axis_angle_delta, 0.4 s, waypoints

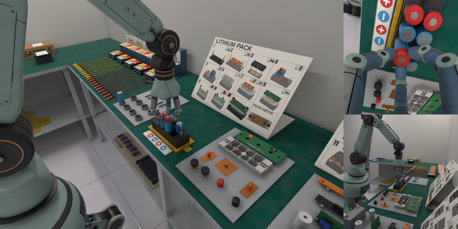R 387 -30 98, -1 1 -100, 97 -24 -1, 21, tips 0 -17 147, 17 10 146, -16 10 147. Base. Camera 73 -491 490, 48 67 -57, 79 -62 -5

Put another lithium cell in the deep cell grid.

position: 0.0 0.0 -0.4; gripper: 0.6; thumb: 0.0 0.6 -0.3; index: -0.7 -0.5 -0.3; middle: 0.7 -0.5 -0.4
base: 0.0 0.0 0.0
